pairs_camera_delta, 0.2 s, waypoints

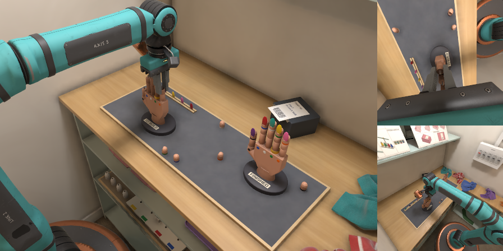R -83 -115 1007, 0 76 66, -72 45 -52, 17. Camera 1604, 0 -75 -66

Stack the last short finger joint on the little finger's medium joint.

position x=+0 y=+1 z=+1 rotation rx=-0.1 ry=-0.1 rz=+0.1 grip=+15
